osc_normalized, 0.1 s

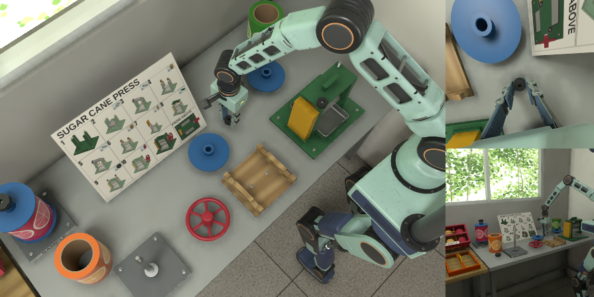R 523 218 811, -1 -1 -100, 99 17 -1, 29. Base. Camera 42 625 1982, 32 -25 -91, -63 -78 -1

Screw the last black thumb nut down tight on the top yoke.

[-0.016, -0.044, 0.119, 0.000, -0.002, 0.084, 0.71, 0.000, 0.000, 0.000]
